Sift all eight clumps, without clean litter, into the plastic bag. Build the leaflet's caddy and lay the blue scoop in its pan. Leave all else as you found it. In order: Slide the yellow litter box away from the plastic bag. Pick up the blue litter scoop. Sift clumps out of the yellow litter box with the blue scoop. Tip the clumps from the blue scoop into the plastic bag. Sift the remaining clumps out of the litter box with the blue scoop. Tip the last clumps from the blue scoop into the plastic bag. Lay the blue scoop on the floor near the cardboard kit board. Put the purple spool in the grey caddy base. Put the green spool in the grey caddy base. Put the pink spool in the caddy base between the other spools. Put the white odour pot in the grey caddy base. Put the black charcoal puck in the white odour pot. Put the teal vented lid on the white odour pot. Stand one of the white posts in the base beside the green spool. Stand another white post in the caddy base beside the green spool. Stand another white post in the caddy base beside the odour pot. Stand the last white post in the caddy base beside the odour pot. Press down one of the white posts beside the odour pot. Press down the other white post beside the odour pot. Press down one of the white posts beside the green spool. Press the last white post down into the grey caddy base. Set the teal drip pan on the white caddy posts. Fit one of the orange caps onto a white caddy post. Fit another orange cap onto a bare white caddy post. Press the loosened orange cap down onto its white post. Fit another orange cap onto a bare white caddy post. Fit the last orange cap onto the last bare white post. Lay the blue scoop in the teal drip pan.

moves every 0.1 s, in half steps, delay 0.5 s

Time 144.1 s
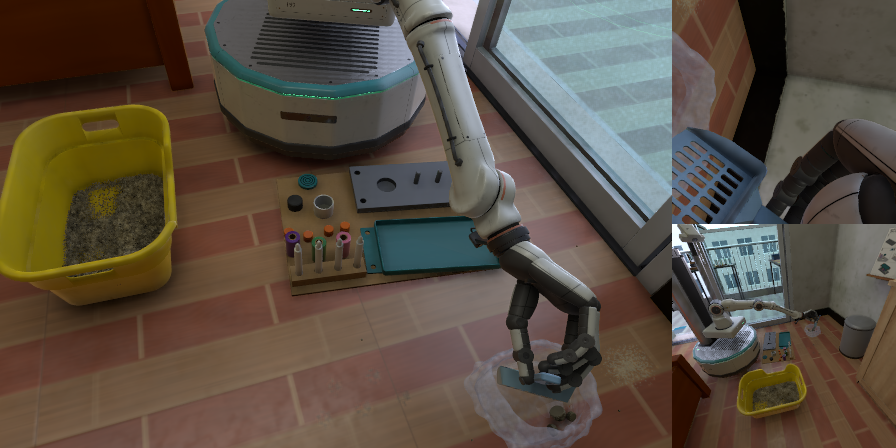C552 R584662308480548414596491473016t522545677i531584680m506581678r485558656l469563643e530581455

R422450536509518496500
R403468537512522493500
R397474534512526493500
R394478536511526496500
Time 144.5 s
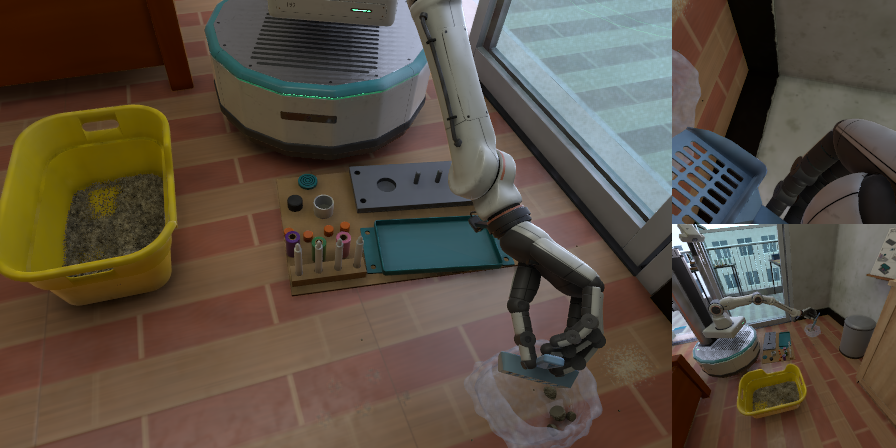C552 R582652312480547414596490473016t522545677i531584680m506581678r485558656l469563643e530566454

R394478537511526496500
R399480538511526494500
R398480540509528495500
R398478542509528496500
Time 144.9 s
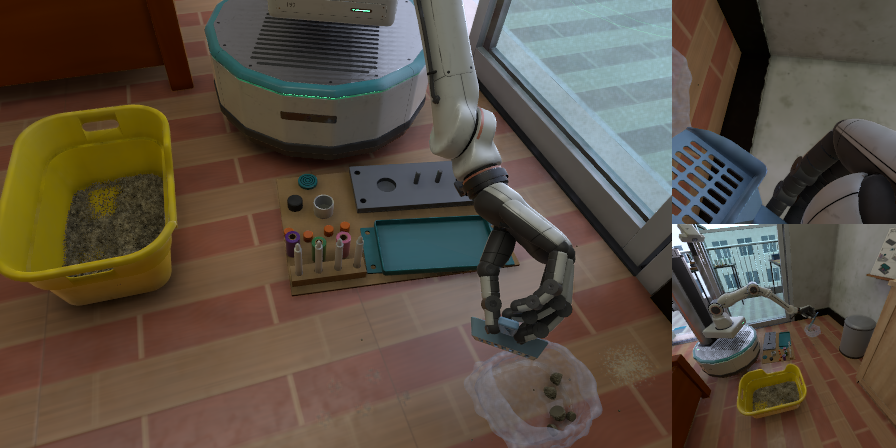C552 R565642320472554420591488460016t522545677i531584680m506581678r485558656l469563643e526543456

R399478544509528496500
R402480545507528495500
R401480548505530496500
R401480550505530496500
